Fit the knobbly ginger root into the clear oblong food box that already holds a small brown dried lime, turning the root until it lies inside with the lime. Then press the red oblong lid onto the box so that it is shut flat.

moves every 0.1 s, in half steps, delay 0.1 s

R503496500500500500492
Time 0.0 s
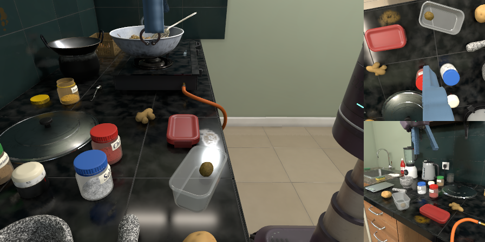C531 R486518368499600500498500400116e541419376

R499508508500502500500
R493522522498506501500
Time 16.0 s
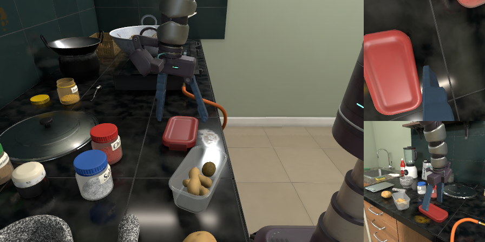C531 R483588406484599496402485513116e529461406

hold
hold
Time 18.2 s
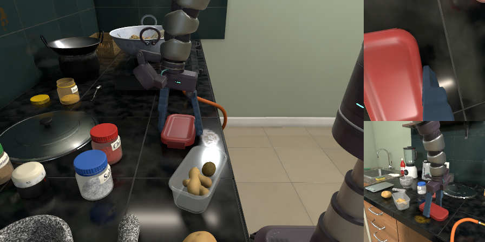C531 R484596406483598496402484513099e528469406

R507426483500502497500
R508434458502508493500
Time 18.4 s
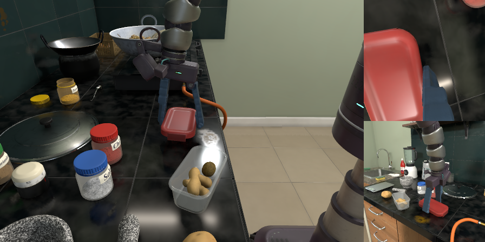C531 R485589405483598496402483513099e530463405

R512452431501512489500
R511468413502514487500
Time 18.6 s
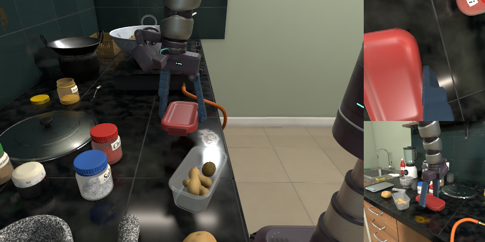C531 R486581397487599498402487518099e531455397

R516478403504516489500
R516484400502516490500
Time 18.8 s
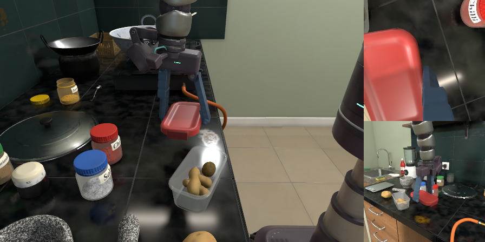C531 R488580389490599500403490522099e531454392

R519484401502516490500
R518486402502516490500
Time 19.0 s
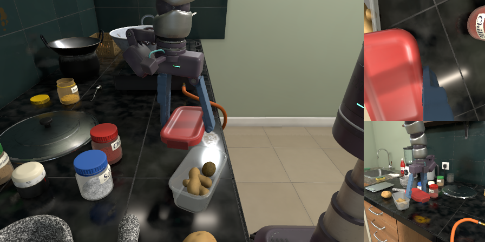C531 R490578376494600503405494529099e531453377

R518486405504516489500
R515486415502514490500
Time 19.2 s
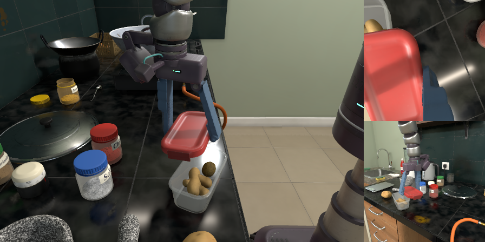C531 R492576365498600505406497535099e532453368

R516488427501512492500
R509490447499510496500
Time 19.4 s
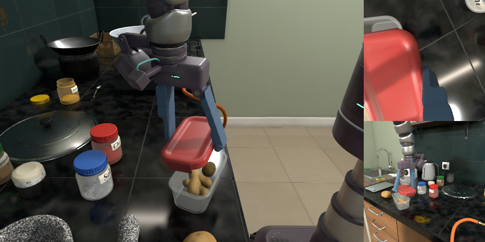C531 R494575357502600506408499540099e532454362

R508492466500506497500
R505496485
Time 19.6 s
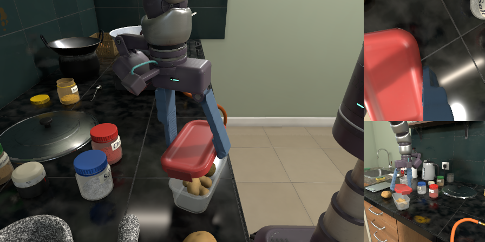C531 R495575353503600506409500542099e532454360

hold
hold
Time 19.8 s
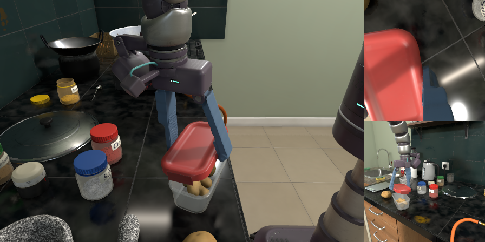C531 R495575352503600506409500542099e532454359

hold
hold
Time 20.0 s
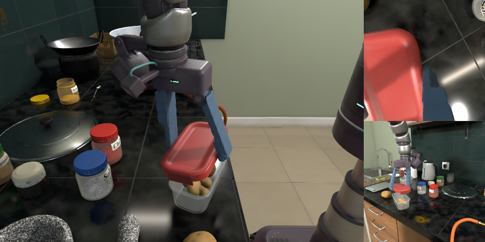C531 R495575352503600506409500542099e532454359

hold
R503496503
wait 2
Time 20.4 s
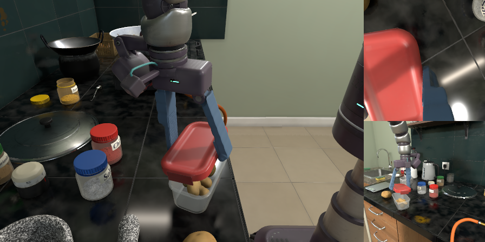C531 R495575352503600506409500542099e532454359

R501498502
hold
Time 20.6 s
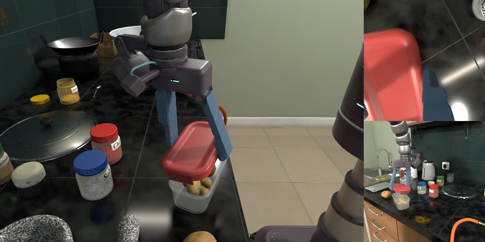C531 R495575352503600506409500542099e532454359

R501500502
R503514500499502498500
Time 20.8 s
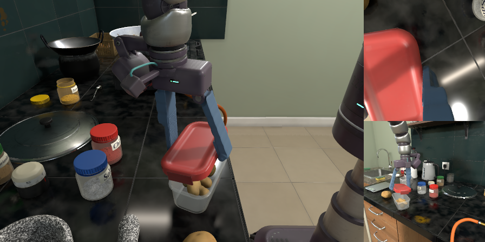C531 R495575352503600506409500542099e532454359

R503532500
R503540500
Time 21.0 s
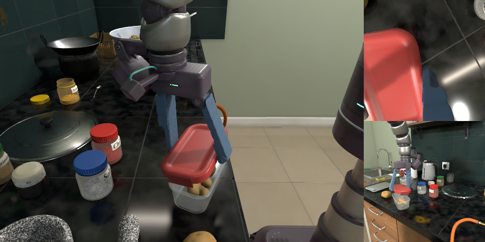C531 R495579352505600506410502543099e531458360

R500536500
R500528500
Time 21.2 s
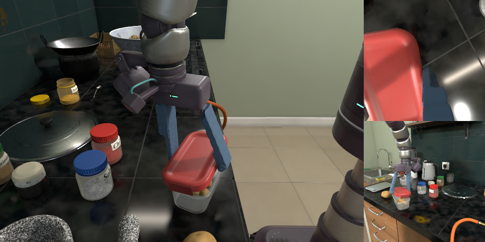C531 R495583352505600506410502543099e530460360

R501518502
R508508503
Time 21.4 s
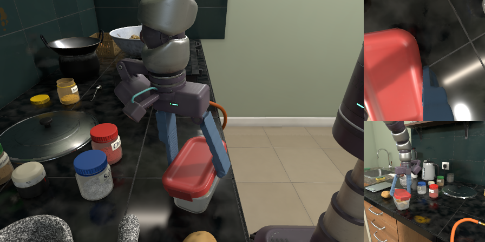C531 R495586352504600506410501543099e530464360

R517500507
R521496508
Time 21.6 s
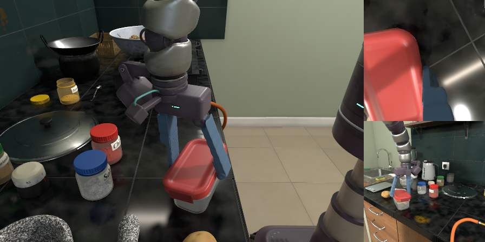C531 R496587353504600505410501543099e530464360

R519496507500500500500
R513496502501500507500
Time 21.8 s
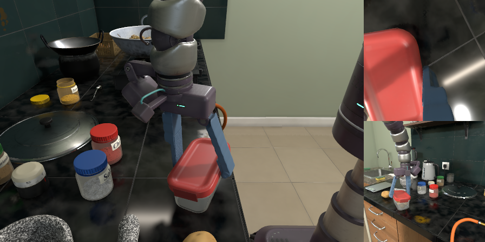C531 R498587354503600505410501543099e531462360

R506496500502500514500
R506498500502500517500
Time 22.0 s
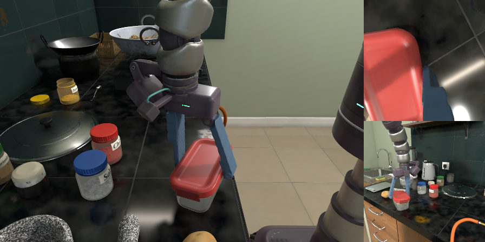C531 R499587354497600505410495543099e534460358

R504498502500500518500
R505502503
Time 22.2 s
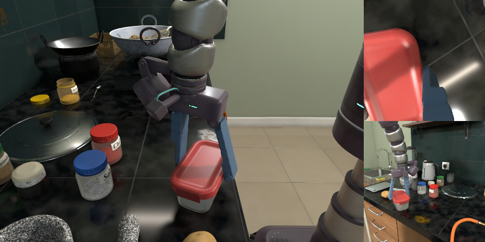C531 R499587354490599505410489543099e537459356

R501502502
hold
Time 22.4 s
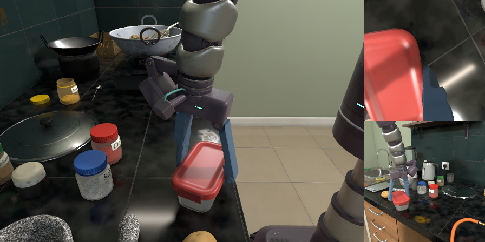C531 R499588354489599506410488543099e537459356

hold
R503498500501500502500
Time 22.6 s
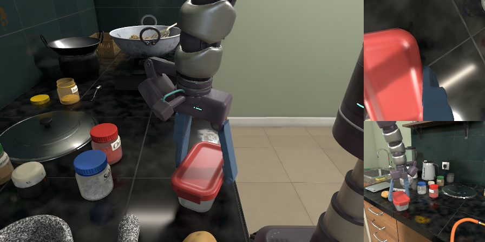C531 R499588354489599505410488543099e537459356

hold
hold
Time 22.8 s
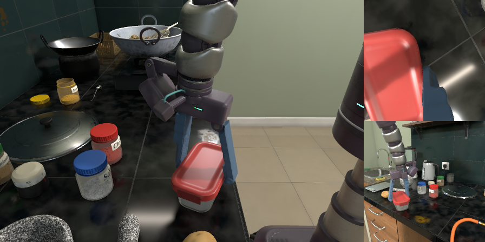C531 R499588354489599505411487543099e538459356

R501504502
R501508502
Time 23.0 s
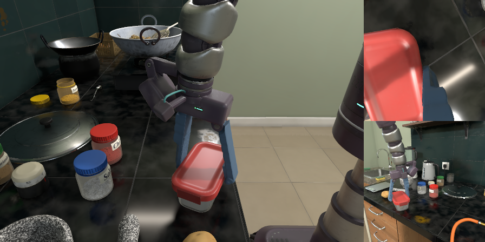C531 R499588354489599505410488543099e538459356

R501510502
R501512502
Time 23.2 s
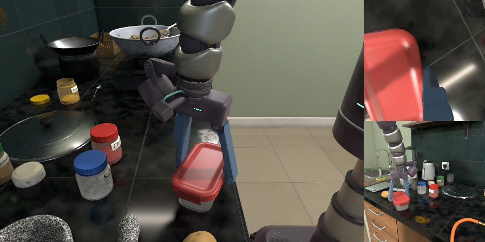C531 R499588354490599505410489543099e537460356

R501512502
hold
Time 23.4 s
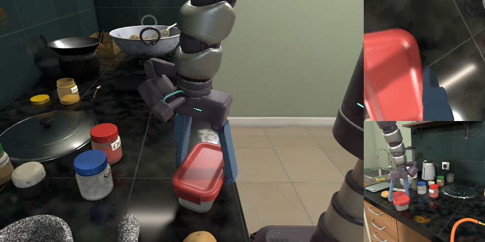C531 R499588354490599505410488543099e537460356

hold
R501506502
R501498502
R501492502
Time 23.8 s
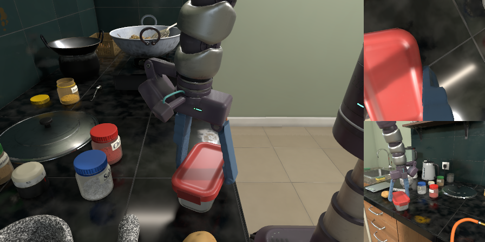C531 R499588354489599505410488543099e537460356

R503488500
R504486502
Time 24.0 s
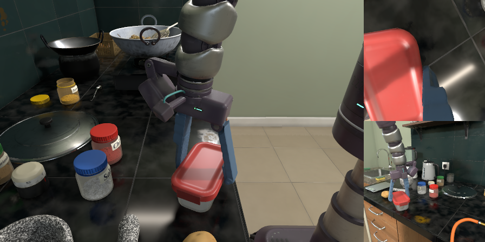C531 R499588354489599506411487543099e538459355

R503488503
R501490502
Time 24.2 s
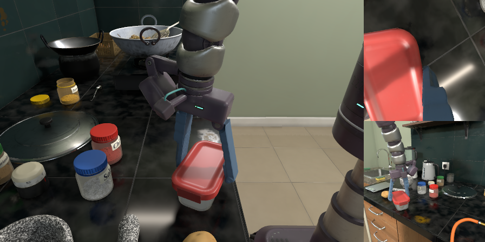C531 R499587354488599506411487543099e538458355

hold
hold
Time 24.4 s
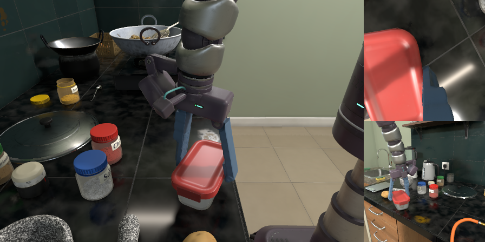C531 R499586354489599506411487543099e538458355

hold
R503502500
R503508500
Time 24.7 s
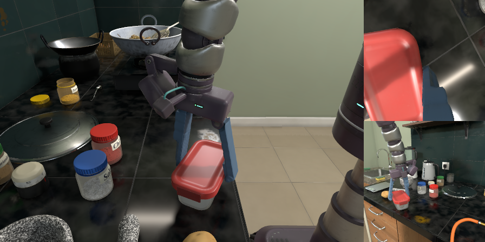C531 R499587354489599506411487543099e538458355

R501508502
R501502502498500501515
